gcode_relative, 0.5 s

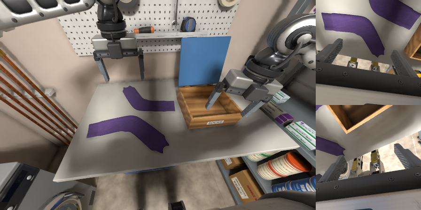R 315 -268 196, 1 14 -99, -30 -94 -13, 110. L 462 55 260, 0 0 -100, 0 -100 0, 110. Base. Head -8 46. Camera 120 -12 452, 69 -10 -72, -14 -99 0

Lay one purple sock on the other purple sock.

T1 G91 G1 X-3.9 Y27.7 Z8.8 A-5.9 B-3.5 C3.4 S110.0
